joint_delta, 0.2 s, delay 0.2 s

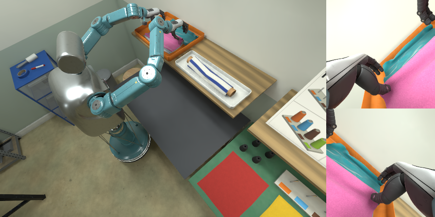R joints 114 20 -81 67 55 -71 51, 704 -122 460, 36 0 -93, 93 -2 36, 43, tips 15 18 124, 21 76 126, 4 76 126. L joints 113 18 -82 68 53 -70 53, 701 96 450, 37 0 -93, -93 1 -37, 43, tips 15 -18 125, 21 -76 125, 4 -76 126. Torso joints 302. Base. Camera 148 -808 1073, 21 47 -86, 79 -60 -13

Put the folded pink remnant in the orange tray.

R499500500499497504501499t500500500i500500500m500500500 L499499500498496504501501t500500500i500500500m500500500
